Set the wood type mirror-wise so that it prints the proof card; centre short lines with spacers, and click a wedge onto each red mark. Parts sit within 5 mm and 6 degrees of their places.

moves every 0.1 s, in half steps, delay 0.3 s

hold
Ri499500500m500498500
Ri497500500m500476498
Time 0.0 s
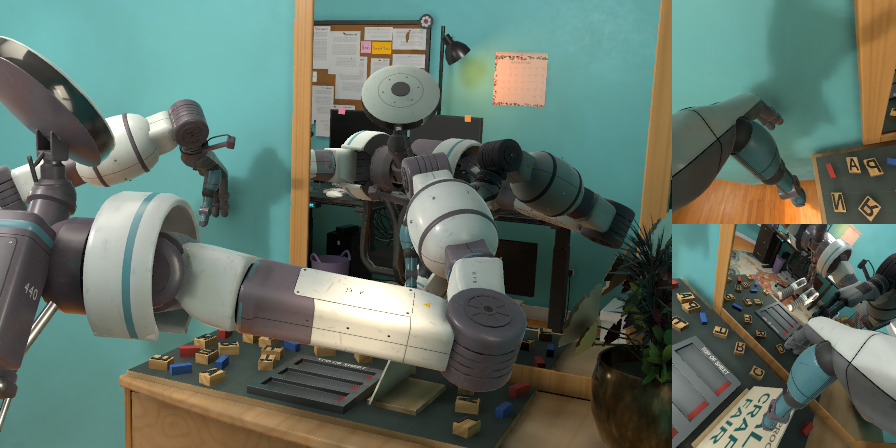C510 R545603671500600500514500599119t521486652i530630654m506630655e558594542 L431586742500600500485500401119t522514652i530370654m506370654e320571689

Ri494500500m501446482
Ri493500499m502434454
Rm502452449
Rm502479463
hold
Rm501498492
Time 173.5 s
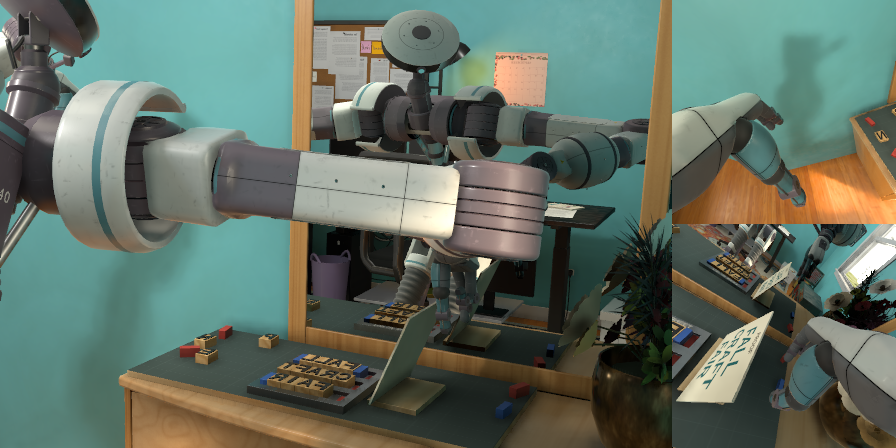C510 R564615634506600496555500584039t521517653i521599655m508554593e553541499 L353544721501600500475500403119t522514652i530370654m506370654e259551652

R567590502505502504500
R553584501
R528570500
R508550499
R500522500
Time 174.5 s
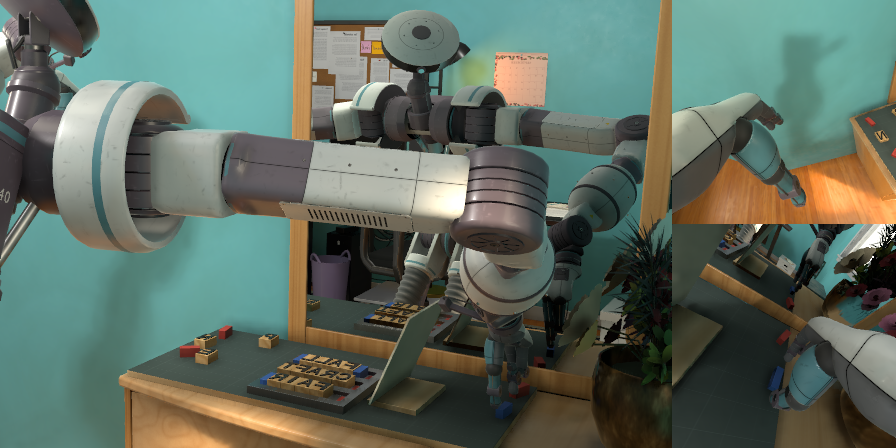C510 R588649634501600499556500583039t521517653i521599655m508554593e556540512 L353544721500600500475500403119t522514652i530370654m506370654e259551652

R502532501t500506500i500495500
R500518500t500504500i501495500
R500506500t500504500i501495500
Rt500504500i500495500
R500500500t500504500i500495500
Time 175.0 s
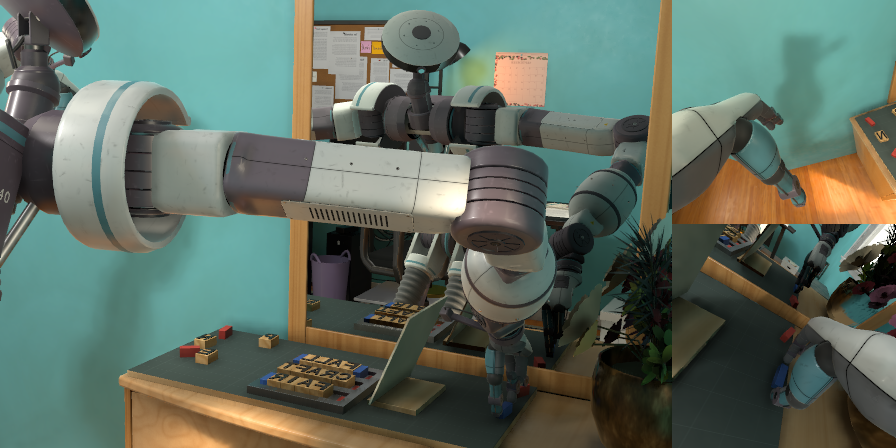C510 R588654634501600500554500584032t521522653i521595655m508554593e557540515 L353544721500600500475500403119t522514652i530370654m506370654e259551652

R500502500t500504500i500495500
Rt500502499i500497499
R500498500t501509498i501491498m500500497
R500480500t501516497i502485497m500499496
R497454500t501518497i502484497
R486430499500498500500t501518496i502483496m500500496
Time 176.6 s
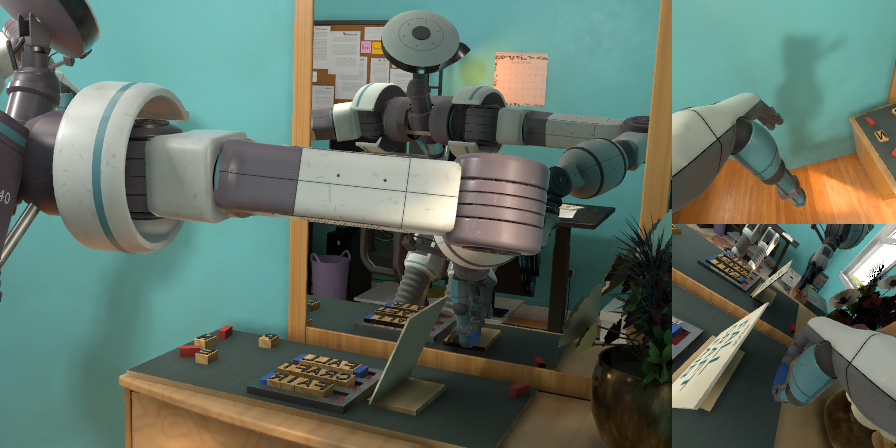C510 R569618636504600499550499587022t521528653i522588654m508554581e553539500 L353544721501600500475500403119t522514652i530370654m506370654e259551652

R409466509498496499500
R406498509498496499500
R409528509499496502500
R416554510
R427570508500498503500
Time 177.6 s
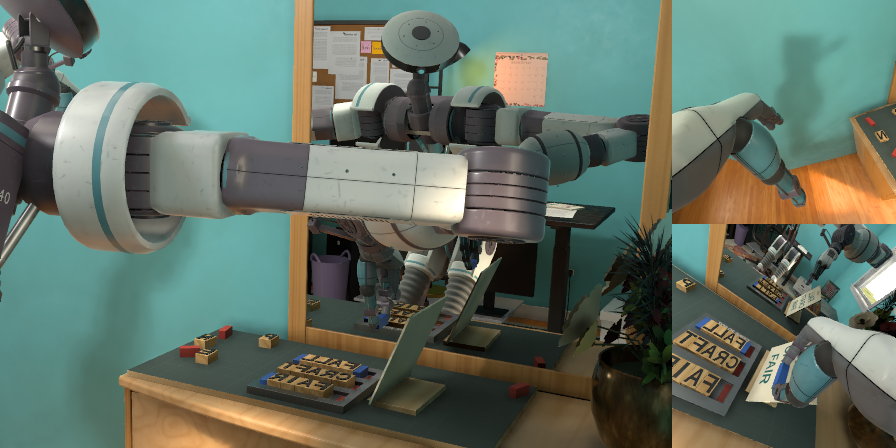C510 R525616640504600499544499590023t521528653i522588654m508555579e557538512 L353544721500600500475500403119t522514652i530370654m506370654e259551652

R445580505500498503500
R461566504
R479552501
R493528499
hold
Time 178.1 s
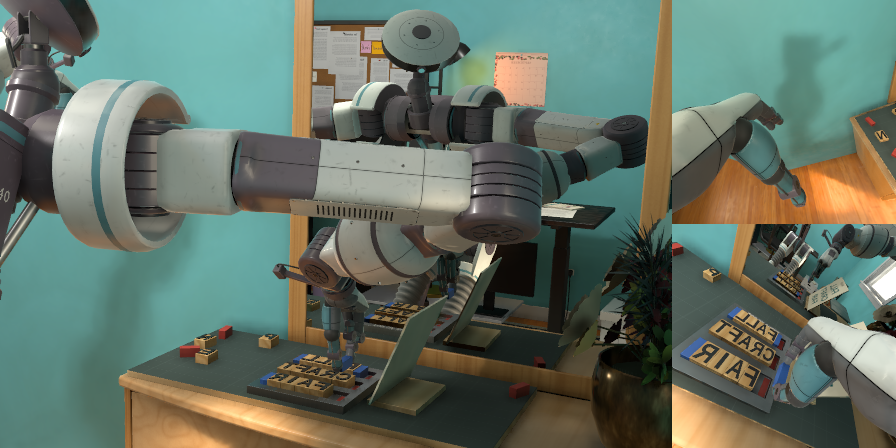C510 R509639642502600499543500590023t521528653i522588654m508555579e559540530 L353544721500600500475500403119t522514652i530370654m506370654e259551652

hold
hold
R499510504500500503500
R499522504
R499524502
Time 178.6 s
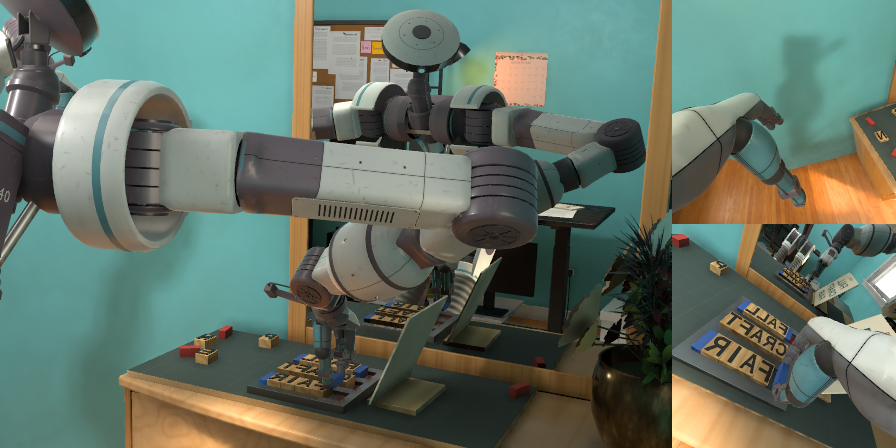C510 R506646642502600500543500590023t521528653i522588654m508555579e559542535 L353544721500600500475500403119t522514652i530370654m506370654e259551652

R499520502
R499514502
R497510500
R496506502
R495504503
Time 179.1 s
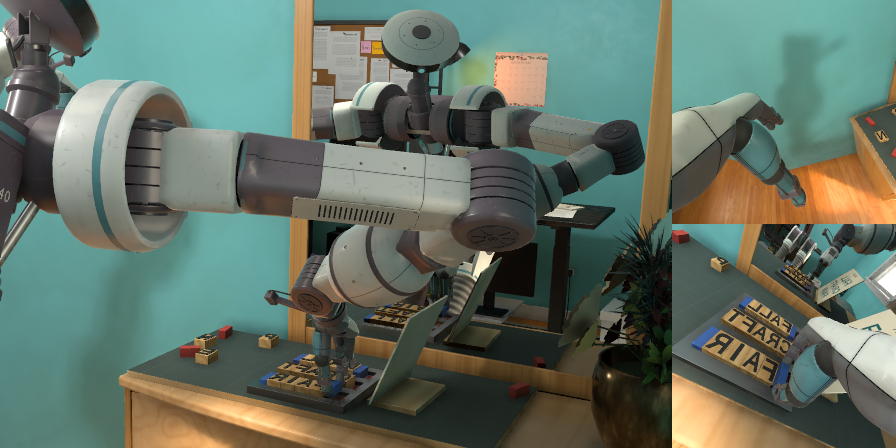C510 R506651643501600500543500590023t521528653i522588654m508555579e559544538 L353544721500600500475500403119t522514652i530370654m506370654e259551652

hold
hold
hold
Rt501509499i501492499
R499502502t500499500i500499500
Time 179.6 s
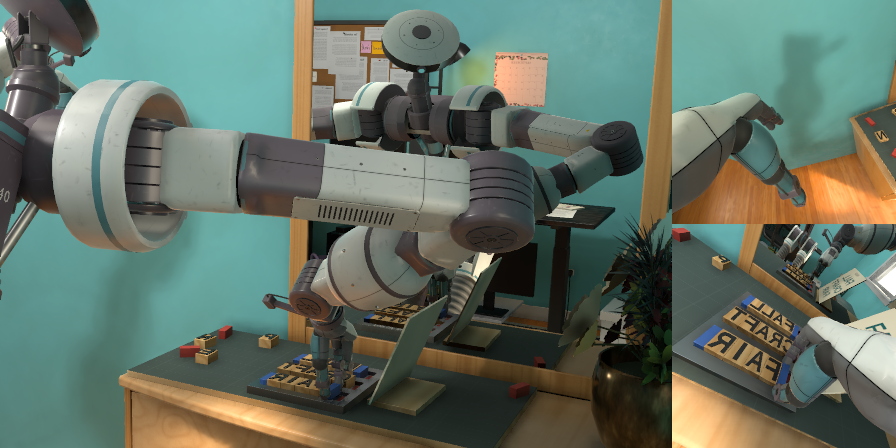C510 R505652643501600500543500590023t521528653i522588654m508555579e559544539 L353544721500600500475500403119t522514652i530370654m506370654e259551652

Ri500501500
hold
Rt501500500i500501500
R500500500t501499500i500501500
Rt501498500i500502500
R500496500i500502500
R500482500
R500468500m500499505
R500476500m500498508
R500492500m500498509
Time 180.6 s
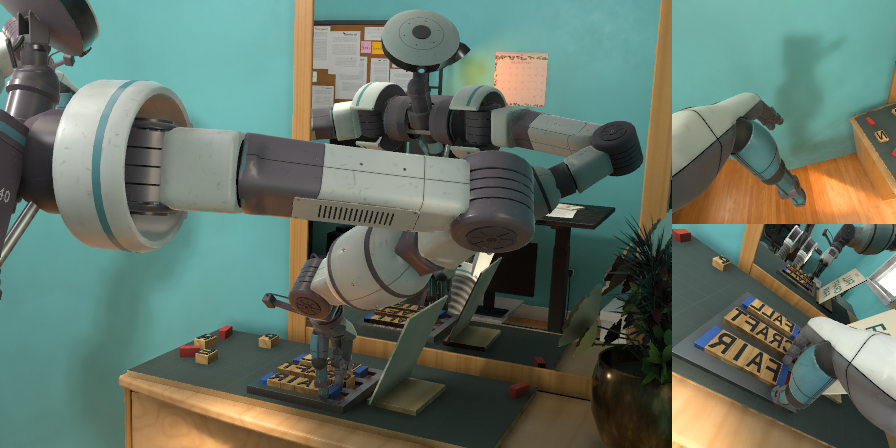C510 R505651643501600500543500590029t521524653i522591654m508555579e559544539 L353544721500600500475500403119t522514652i530370654m506370654e259551652

Rm500500508
Rm500501506
Rm500501504
hold
R503488500t500496500i499504500
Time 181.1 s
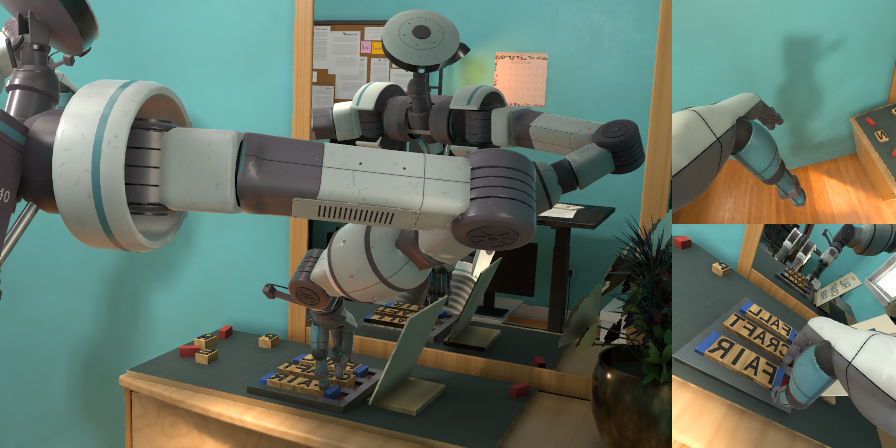C510 R505647643501600500543500590028t521524653i522592654m508553590e559543537 L353544721501600500475500403119t522514652i530370654m506370654e259551652

R509468502t500493500i499507500m500500501e501484486
R525446507500506500500
R547430515500510500500i500504500
R565424518498514499500
R572422522500514497500
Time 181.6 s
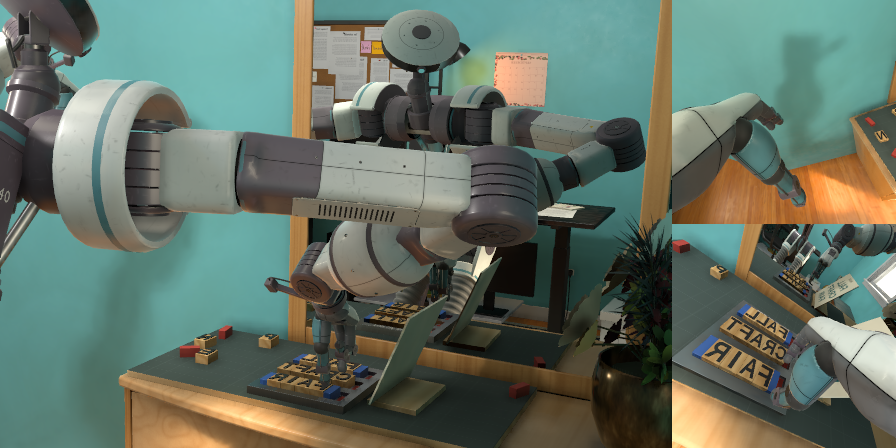C510 R506643644501600500544500590035t521520653i521597654m508554593e559542536 L353544721501600500475500403119t522514652i530370654m506370654e259551652

R572424522500514497500
R572426522498516499500
R572424522498516499500
R575426521498516499500
R581432521501516498500
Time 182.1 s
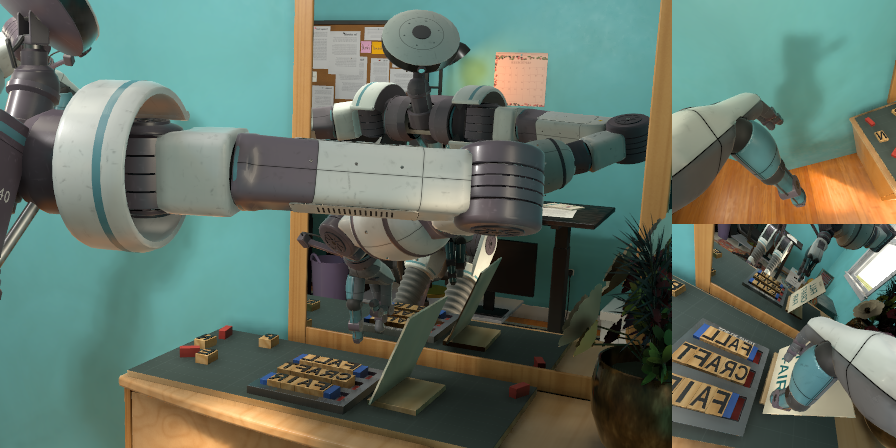C510 R524622649502600499555500583039t521517653i521599654m508554593e559538526 L353544721501600500475500403119t522514652i530370654m506370654e259551652

R586442517503516500500
R594458511502516501500
R600480506503516502500
R602506500505516504500
R597536493505514504500
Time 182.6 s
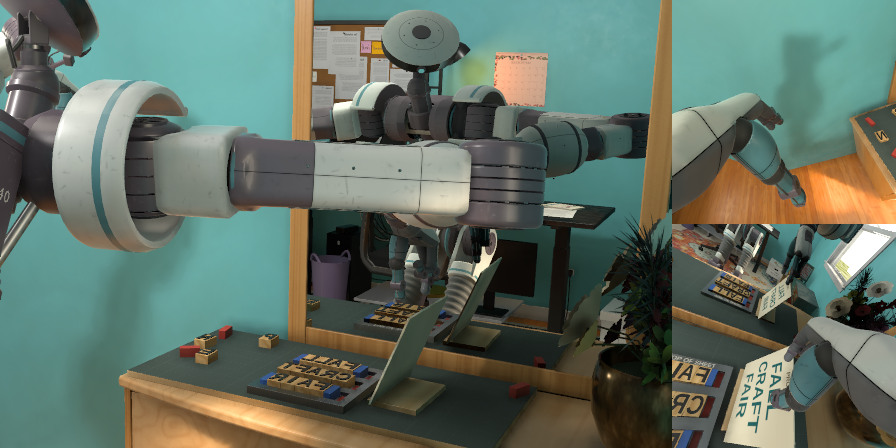C510 R546604654501600500567500574039t521517653i521599654m508554593e558536523 L353544721501600500475500403119t522514652i530370654m506370654e259551652

R589556494506510502500
R585568499504506501500
R579572507
R574576513
R570580518498500496500e506500543
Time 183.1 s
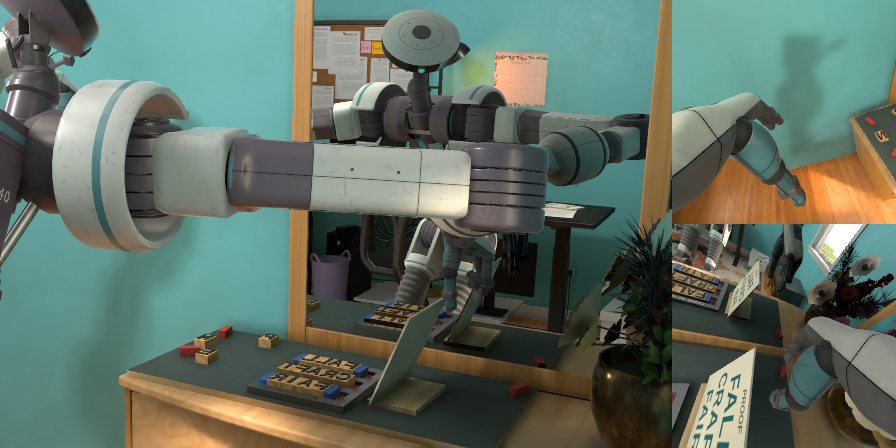C510 R572611654497600503576500565039t521517653i521599654m508554593e558537519 L353544721501600500475500403119t522514652i530370654m506370654e259551652

R568582521497498495500e505500555
R564582523498496493500e504502562
R561588520497496495500
R549576519
R527568508500498497500
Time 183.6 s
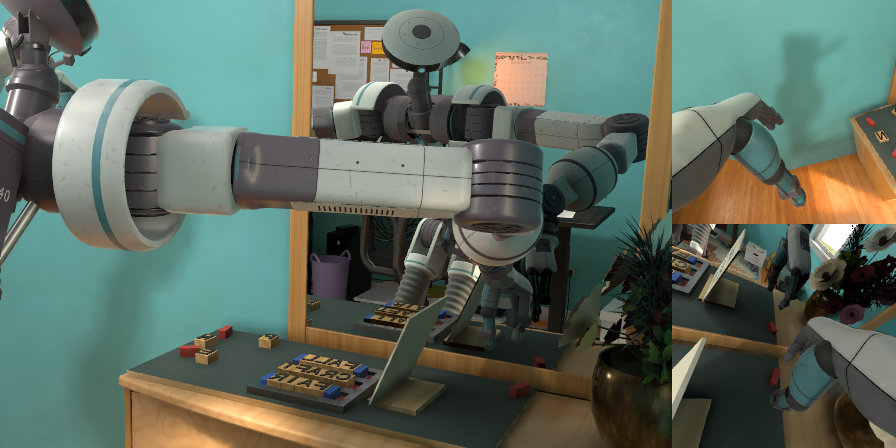C510 R592631658498600501575501566039t521517653i521599654m508554593e559537529 L353544721500600500475500403119t522514652i530370654m506370654e259551652

R509546502
R500522500
R499504502
hold
hold
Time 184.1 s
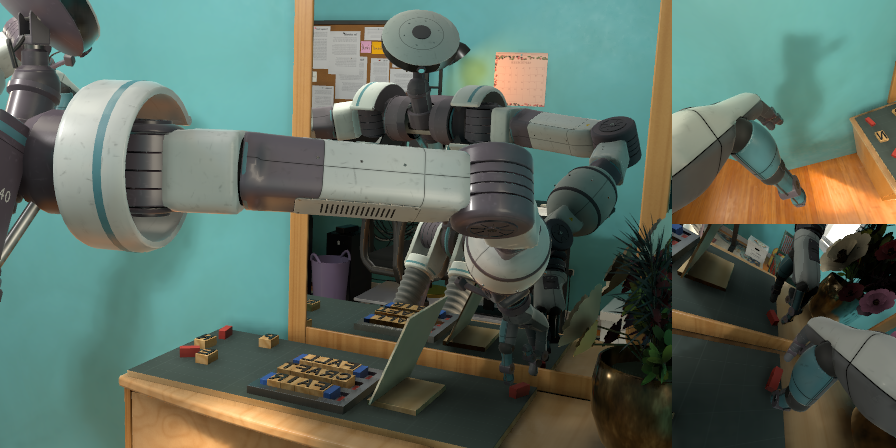C510 R601648660500600500574500567039t521517653i521599654m508554593e559541542 L353544722500600500475500403119t522514652i530370654m506370654e259551652

hold
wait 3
R499518502498502499500t501505500i500497500
R498532503498504499500t501506500i500495500
R498530503
R500516500t500504500i500495500
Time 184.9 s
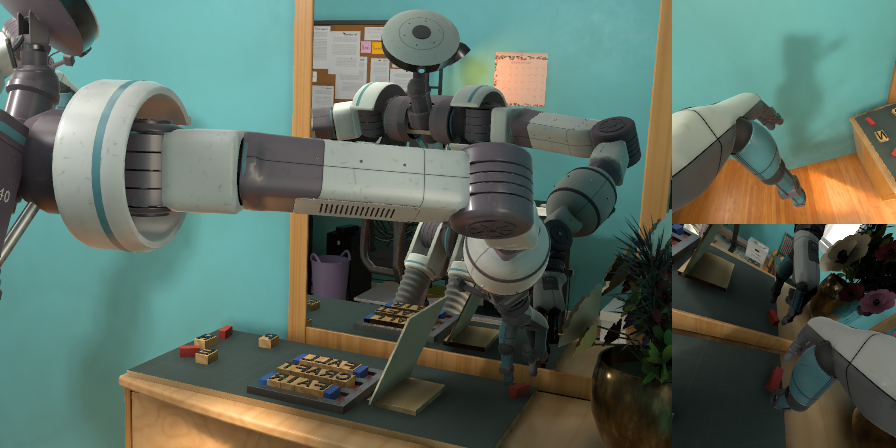C510 R601648661501600500574499567039t521517653i521599654m508554593e559541542 L353544721501600500475500403119t522514652i530370654m506370654e259551652

Ri500496500
Rt500503500i501496500
R500500500t500503500i501496500
Rt500504500i500496500
R502502501t500504500i500496500
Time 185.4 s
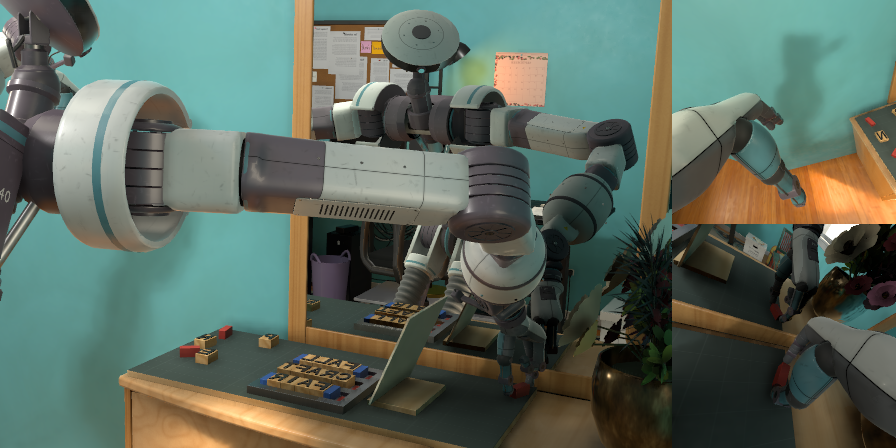C510 R600654661501600499575500566029t521524653i522593654m508554593e559542545 L353544722500600500475500403119t522514652i530370654m506370654e259551652

R502498501t500501500i500498500
R500478500t500508499i501492499m500500497
R496452499t501514497i502485497m500499496
R481426495500496500500t501517496i502484496
R462412490500492500500t501518496i502482496m500500496e503476448
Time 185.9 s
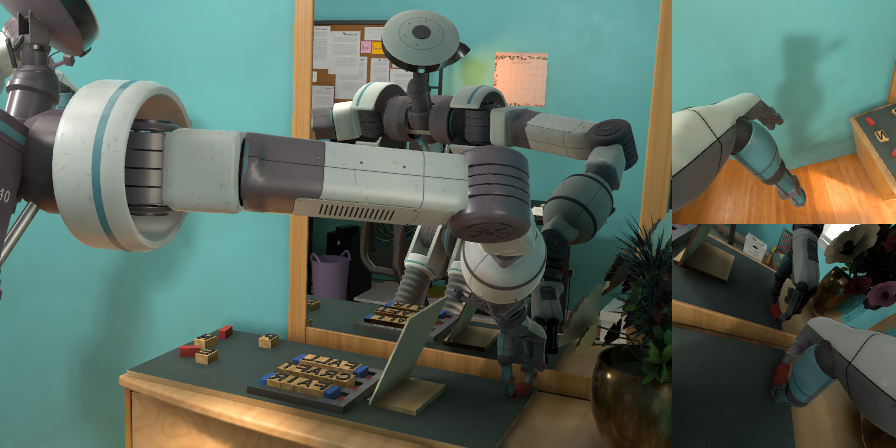C510 R601654661501600499575500566025t522527653i522589655m508554593e559542545 L353544721501600500475500403119t522514652i530370654m506370654e259551652

R446408488502488501500m500500496e500480442
R434414486500486503500m500500496e499486440
R428420484499484502500m500500496
R426422484499484502500
R426422484500484503500m500500496
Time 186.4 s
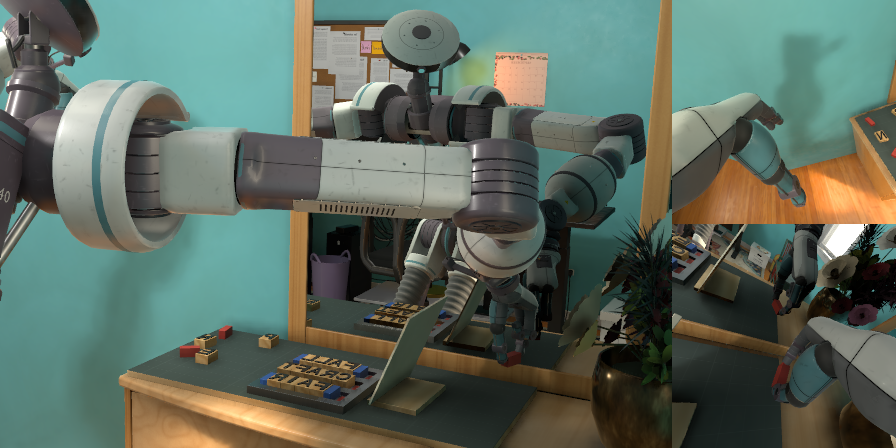C510 R593635659501600500572499570022t521528653i522588654m509554587e559538533 L353544721501600500475500403119t522514652i530370654m506370654e259551652

R427422483500484503500
R422426482499484502500t502518496m500501497
R417432482499484502500
R410448482500482503500
R402468478500484503500m500501499
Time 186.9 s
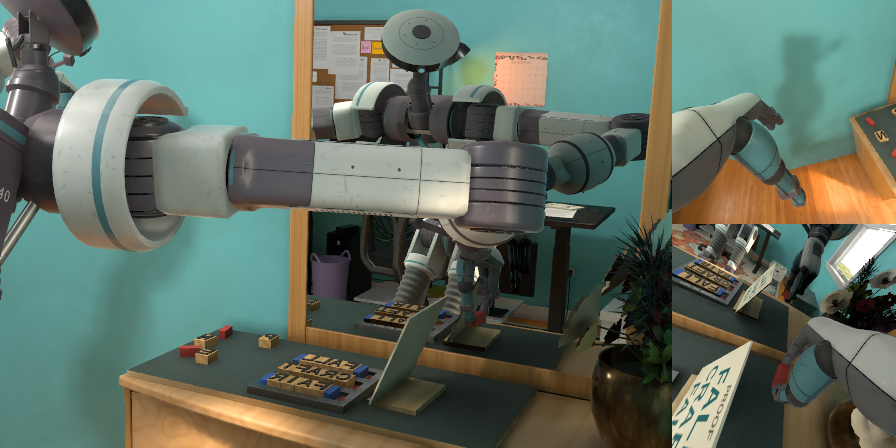C510 R574613655501600501561499579022t521528653i522588654m509554581e558537519 L353544721501600500475500403119t522514652i530370654m506370654e259551652

R398498478499486502500
R401524480499488502500
R408550481499492502500
R417568482499496502500
R424578483499496502500
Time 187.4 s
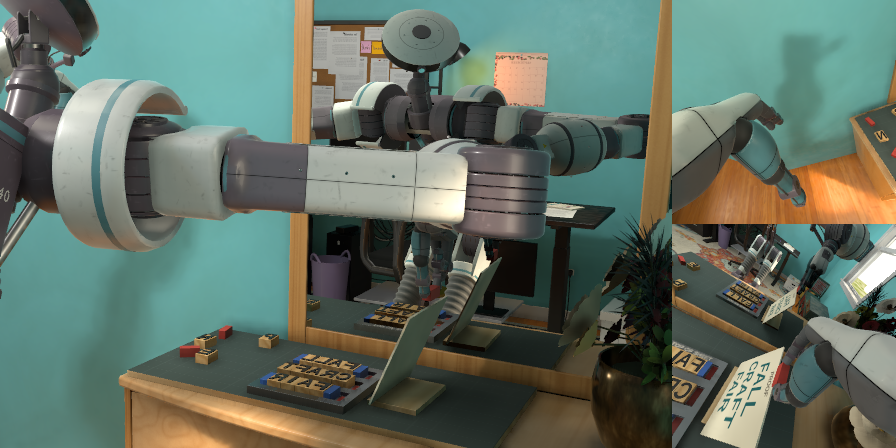C510 R552601650501600502550498586023t521528653i522588654m509555579e556537511 L353544721501600500475500403119t522514652i530370654m506370654e259551652

R428580484
R430582485499498502500
R430582485498498499500
R432584486e508510555
R439582487500498500500e507506559
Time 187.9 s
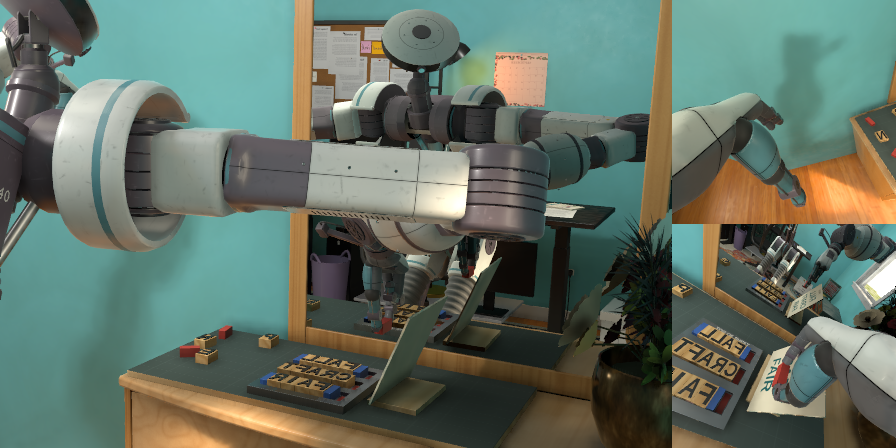C510 R527620644501600501545499589023t521528653i522588654m509555579e557538515 L353544721500600500475500403119t522514652i530370654m506370654e259551652

R456570491
R479556494
R492532497
hold
hold
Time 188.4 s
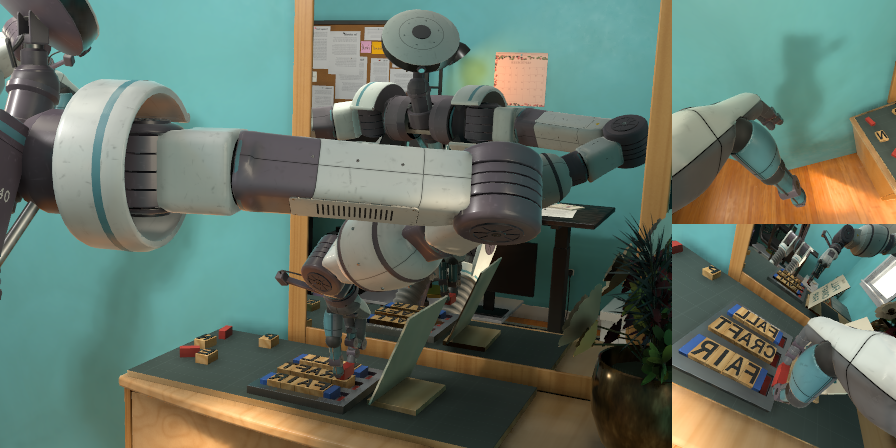C510 R510641641501600500543499590023t521528653i522588654m509555579e559540529 L353544721500600500475500403119t522514652i530370654m506370654e259551652

hold
hold
hold
hold
hold
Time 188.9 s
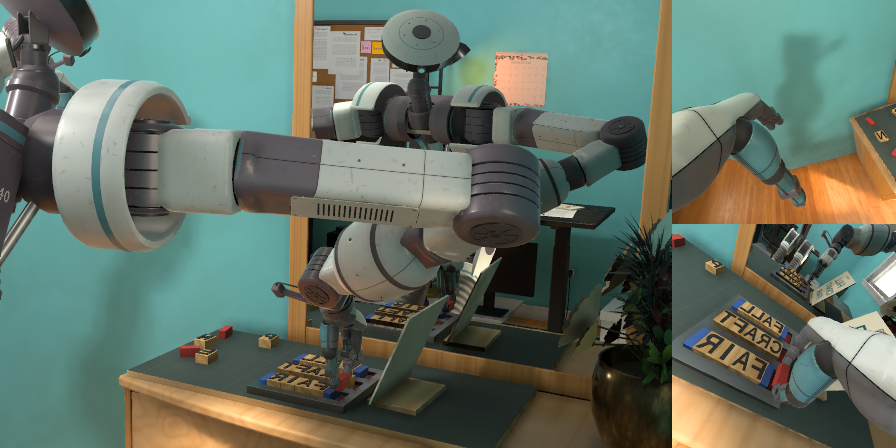C510 R509645641501600500543499590023t521528653i522588654m509555579e559541531 L353544721500600500475500403119t522514652i530370654m506370654e259551652

R502498501
hold
R500500500
hold
R500506500
R497516500498500499500
R497522500
R499522502500502500500
